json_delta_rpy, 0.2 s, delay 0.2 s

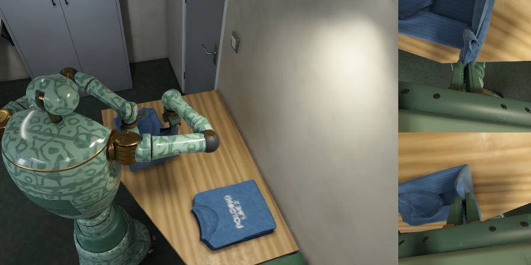R 374 -325 240, -1 0 -100, -82 -58 1, 8. L 256 -162 241, -1 -1 -100, -80 -60 2, 7. Base. Camera -561 -576 1381, 63 8 -77, 18 -98 5

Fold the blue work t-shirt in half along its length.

{"right": {"grip": 0.06}, "base": {"forward": 25.3, "left": 16.7, "turn_left": 0.0}}
